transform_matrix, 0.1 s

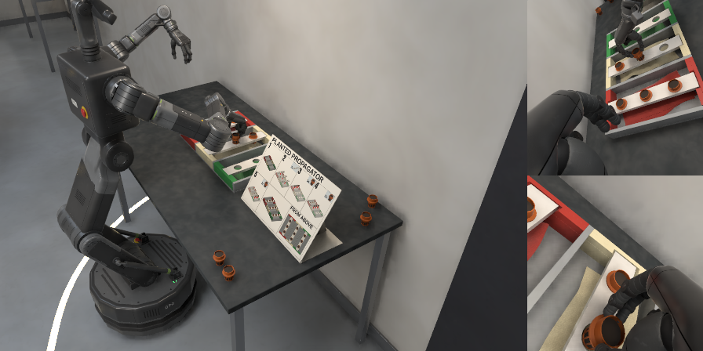R 525 -133 94, 0 0 -100, 99 -13 0, 28, tips 16 23 124, 24 65 125, 6 67 125, -11 43 57, -22 41 52. L 523 297 333, -1 0 -100, -20 98 0, 72, tips 15 -3 124, 24 -90 126, 6 -90 125, -10 -40 66, -21 -39 60. Base. Camera -545 -1579 1157, 53 61 -59, 76 -65 1
right matrix: 0.129 0.992 -0.004 0.525 0.992 -0.129 -0.005 -0.133 -0.005 -0.004 -1.000 0.094; gripper: 0.028; thumb: 0.016 0.023 0.124; index: 0.024 0.065 0.125; middle: 0.006 0.067 0.125; ring: -0.011 0.043 0.057; little: -0.022 0.041 0.052
left matrix: -0.979 -0.202 -0.007 0.523 -0.202 0.979 -0.001 0.297 0.007 0.000 -1.000 0.333; gripper: 0.072; thumb: 0.015 -0.003 0.124; index: 0.024 -0.090 0.126; middle: 0.006 -0.090 0.125; ring: -0.010 -0.040 0.066; little: -0.021 -0.039 0.060
base: 0.000 0.000 0.000

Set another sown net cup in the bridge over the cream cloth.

right matrix: 0.130 0.992 -0.003 0.525 0.992 -0.130 -0.005 -0.133 -0.005 -0.003 -1.000 0.088; gripper: 0.013; thumb: 0.017 0.029 0.123; index: 0.023 0.062 0.125; middle: 0.006 0.064 0.124; little: -0.022 0.042 0.051
left index: 0.024 -0.091 0.126
